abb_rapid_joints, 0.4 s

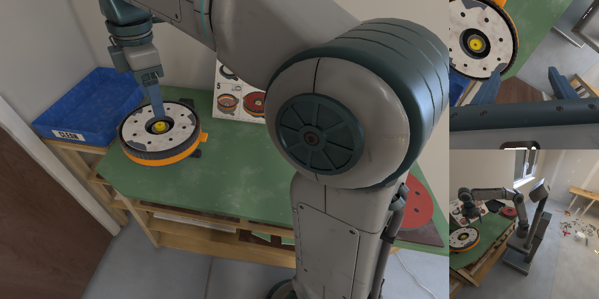R joints -45 13 7 75 -1 93 105, 356 363 321, -1 -1 -100, -79 -61 1, 73. Torso joints 432. Base. Head 8 48. Camera 1 161 591, 66 9 -75, 14 -99 0
MoveAbsJ [-45.4,12.9,6.9,75.1,-1.5,92.6,104.6], vmax, fine, tool0;
g_MoveTo 73.0;
Set_torso [431.8];
Set_base [0.0,0.0,0.0];
Set_head [8.0,48.4];

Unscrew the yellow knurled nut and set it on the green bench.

MoveAbsJ [-46.9,24.8,1.3,69.6,-0.3,86.0,133.9], vmax, fine, tool0;
g_MoveTo 55.0;
Set_base [0.2,0.0,0.0];
